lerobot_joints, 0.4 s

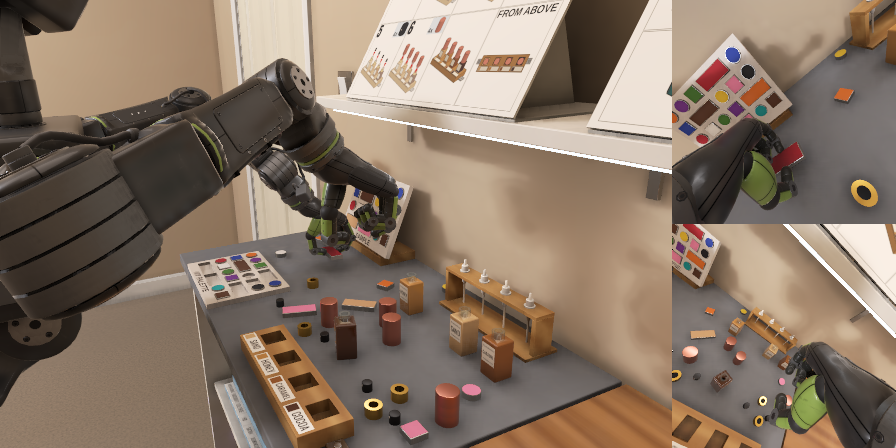R joints 144 78 -123 127 -97 74 -132, 411 -310 212, 0 1 -100, 100 2 0, 18, tips 17 24 106, 17 70 108, 6 43 74, -10 40 66, -21 39 60. L joints 102 30 -117 102 56 -57 85, 542 97 31, -1 -1 -100, -100 4 1, 12, tips 17 -28 106, 18 -65 108, 6 -45 63, -10 -42 56, -22 -42 51. Torso joints 314. Base. Camera 126 -876 448, 38 87 -31, 91 -42 -4
{"right_j1.pos": 144.1, "right_j2.pos": 78.2, "right_j3.pos": -123.5, "right_j4.pos": 127.3, "right_j5.pos": -97.2, "right_j6.pos": 73.8, "right_j7.pos": -131.5, "right_grip.pos": 18, "right_thumb_x.pos": 16.7, "right_thumb_y.pos": 24.2, "right_thumb_z.pos": 106.0, "right_index_x.pos": 16.8, "right_index_y.pos": 70.4, "right_index_z.pos": 107.6, "right_middle_x.pos": 6.1, "right_middle_y.pos": 43.2, "right_middle_z.pos": 74.0, "right_ring_x.pos": -10.0, "right_ring_y.pos": 40.0, "right_ring_z.pos": 65.8, "right_little_x.pos": -21.2, "right_little_y.pos": 39.4, "right_little_z.pos": 59.5, "left_j1.pos": 101.6, "left_j2.pos": 30.1, "left_j3.pos": -117.5, "left_j4.pos": 101.7, "left_j5.pos": 56.3, "left_j6.pos": -56.8, "left_j7.pos": 85.4, "left_grip.pos": 12, "left_thumb_x.pos": 17.4, "left_thumb_y.pos": -28.1, "left_thumb_z.pos": 106.4, "left_index_x.pos": 17.6, "left_index_y.pos": -64.8, "left_index_z.pos": 108.2, "left_middle_x.pos": 6.2, "left_middle_y.pos": -44.5, "left_middle_z.pos": 63.0, "left_ring_x.pos": -9.6, "left_ring_y.pos": -41.5, "left_ring_z.pos": 56.1, "left_little_x.pos": -21.8, "left_little_y.pos": -41.6, "left_little_z.pos": 51.1, "t1.pos": 314.5, "forward.pos": 0.0, "left.pos": 0.0, "turn_left.pos": 0.0}

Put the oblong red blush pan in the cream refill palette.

{"right_j1.pos": 144.1, "right_j2.pos": 78.1, "right_j3.pos": -123.5, "right_j4.pos": 127.2, "right_j5.pos": -97.2, "right_j6.pos": 73.8, "right_j7.pos": -131.5, "right_grip.pos": 18, "right_thumb_x.pos": 16.7, "right_thumb_y.pos": 24.2, "right_thumb_z.pos": 106.0, "right_index_x.pos": 16.6, "right_index_y.pos": 70.4, "right_index_z.pos": 107.5, "right_middle_x.pos": 6.2, "right_middle_y.pos": 43.1, "right_middle_z.pos": 74.1, "right_ring_x.pos": -10.1, "right_ring_y.pos": 39.9, "right_ring_z.pos": 65.8, "right_little_x.pos": -21.6, "right_little_y.pos": 39.7, "right_little_z.pos": 59.4, "left_j1.pos": 103.7, "left_j2.pos": 37.2, "left_j3.pos": -118.1, "left_j4.pos": 120.7, "left_j5.pos": 53.6, "left_j6.pos": -63.3, "left_j7.pos": 96.0, "left_grip.pos": 0, "left_thumb_x.pos": 17.4, "left_thumb_y.pos": -33.4, "left_thumb_z.pos": 103.9, "left_index_x.pos": 18.8, "left_index_y.pos": -57.7, "left_index_z.pos": 105.3, "left_middle_x.pos": 6.2, "left_middle_y.pos": -44.6, "left_middle_z.pos": 62.8, "left_ring_x.pos": -10.6, "left_ring_y.pos": -43.5, "left_ring_z.pos": 55.3, "left_little_x.pos": -21.5, "left_little_y.pos": -41.7, "left_little_z.pos": 50.8, "t1.pos": 314.2, "forward.pos": -0.1, "left.pos": 0.0, "turn_left.pos": 0.0}
